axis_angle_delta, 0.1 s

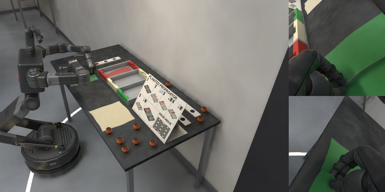R 312 101 16, 0 0 -100, -15 99 0, 0, tips 16 40 125, 23 58 125, 7 52 126, -10 42 57, -22 42 51. L 483 121 15, 0 0 -100, -16 99 0, 0, tips 15 -33 125, 24 -48 125, 7 -48 125, -10 -40 59, -21 -39 53. Base. Camera 256 -1842 1157, 29 76 -59, 93 -36 1

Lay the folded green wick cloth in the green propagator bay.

right position: 0.0 0.0 0.0; rotation: -0.36 0.88 0.32 0.1; thumb: 0.0 1.2 -0.4; index: 0.0 -0.1 0.0; middle: -0.1 -0.7 -0.3; ring: -0.1 0.1 -0.1; little: 0.0 0.0 0.0
left position: 0.1 0.0 0.2; rotation: -0.95 0.21 -0.23 0.1; thumb: 0.1 -1.6 -0.5; index: -0.2 0.5 -0.2; middle: -0.1 0.5 -0.3; ring: 0.0 -0.1 -0.2; little: 0.0 -0.1 -0.2
base: 0.0 0.0 0.0
